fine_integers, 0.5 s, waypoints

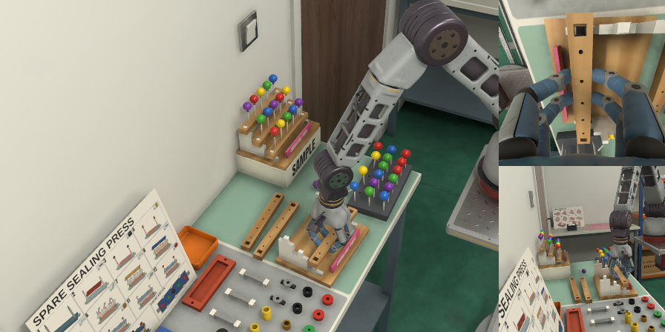R 607 351 67, 2 0 -100, 100 -6 2, 20, tips 19 -18 146, 18 18 146, -18 18 146, -18 -18 146. Base. Camera 158 1352 1350, 41 -61 -68, -86 -51 -7
60750,35055,6675,22760,21509,186,2027,1858,-1799,14593,1842,1828,14594,-1842,1836,14565,-1842,-1795,14587,0,0,0

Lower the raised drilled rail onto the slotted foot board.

60778,35052,6297,22831,21383,-72,538,1858,-391,13996,1842,-321,13673,-1842,-368,13632,-1842,371,13654,3,1,0
